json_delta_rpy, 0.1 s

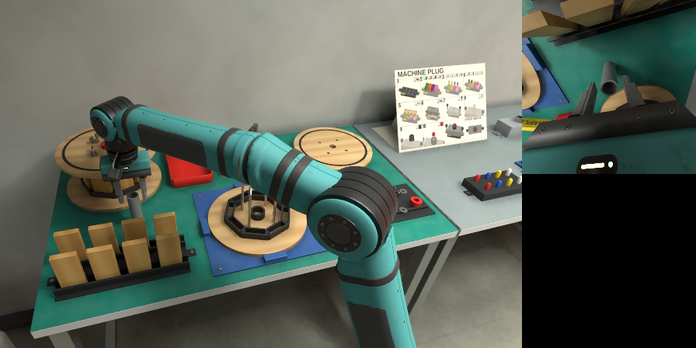R 790 272 107, 0 0 -100, 35 94 0, 46. Camera 38 474 728, 61 -51 -60, -61 -79 5

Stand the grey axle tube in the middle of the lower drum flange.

{"arm": {"position": {"x": -0.2, "y": -0.2, "z": -0.8}}}
